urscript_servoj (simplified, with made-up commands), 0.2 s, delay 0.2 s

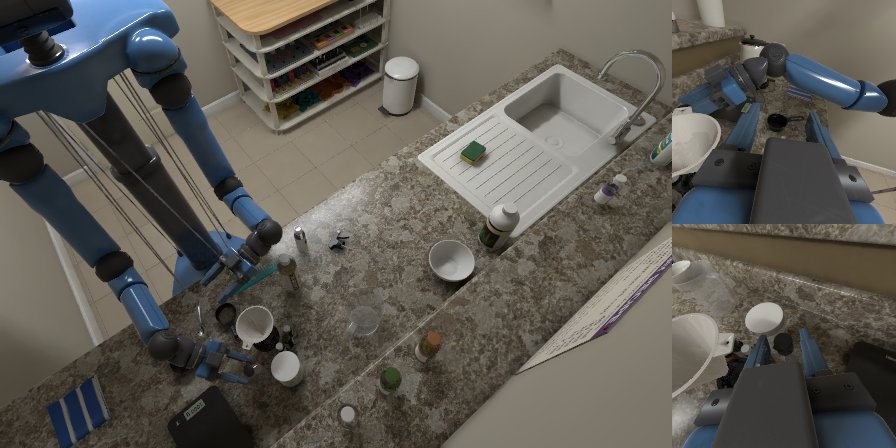R joints -5 34 67 40 -51 -46, 782 -40 151, 68 57 -47, 64 -77 1, 44. L joints 1 18 97 77 -86 -63, 569 4 240, 16 -97 -18, -99 -17 0, 66. Torso joints 761. Base. Camera 1103 79 1215, -43 28 -86, 61 79 -4
right: servoj([-0.0887, 0.5920, 1.1721, 0.7008, -0.8945, -0.8055])
right: rq_move(135)
left: servoj([0.0104, 0.3196, 1.6928, 1.3410, -1.5093, -1.1041])
left: rq_move(75)
set_torso([0.761])
set_base([0.000, 0.000, 0.0000])

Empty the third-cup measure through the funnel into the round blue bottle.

right: servoj([-0.0420, 0.4246, 1.4929, 0.6173, -1.0235, -0.6660])
right: rq_move(27)
